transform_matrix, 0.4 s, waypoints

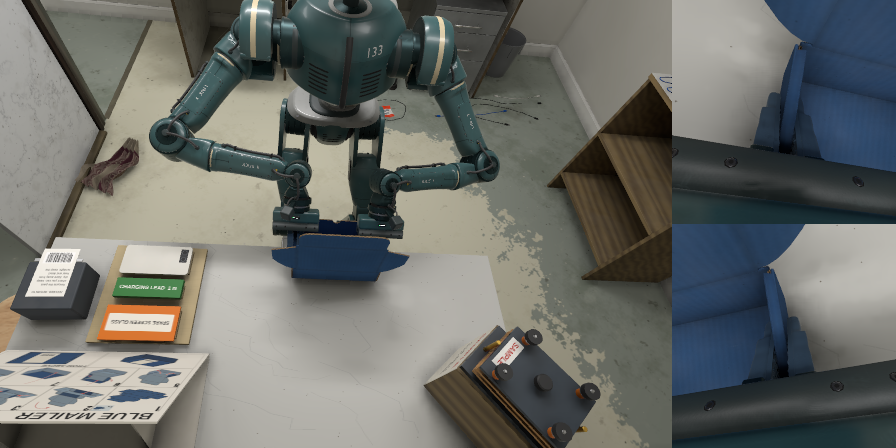R 486 -101 836, 67 -1 -74, 0 -100 1, 8. L 490 109 830, 66 0 -75, 0 -100 0, 9. Base. Camera 908 -82 1687, -52 9 -85, 0 99 10
right matrix: 0.739 -0.003 0.674 0.486 0.001 -1.000 -0.006 -0.101 0.674 0.005 -0.739 0.836; gripper: 0.008
left matrix: 0.749 -0.005 0.663 0.490 -0.007 -1.000 0.000 0.109 0.663 -0.004 -0.749 0.830; gripper: 0.009
base: 0.000 0.000 0.000

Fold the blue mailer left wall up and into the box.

right matrix: 0.745 -0.007 0.667 0.490 0.000 -1.000 -0.011 -0.101 0.667 0.008 -0.745 0.836
left matrix: 0.747 0.008 0.665 0.496 -0.002 -1.000 0.014 0.111 0.665 -0.012 -0.747 0.830; gripper: 0.008
